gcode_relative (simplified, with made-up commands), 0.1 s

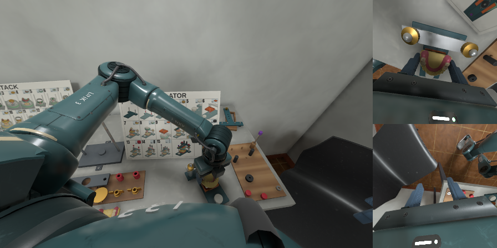R 362 -355 150, 0 0 -100, -78 63 0, 60. L 345 39 56, 0 0 -100, 73 -69 0, 69. Base. Head 22 44. Camera 106 31 537, 67 27 -70, 37 -93 0

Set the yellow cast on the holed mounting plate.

T2 G91 G1 X0.0 Y0.0 Z0.0 A0.0 B0.0 C0.0 S59.1
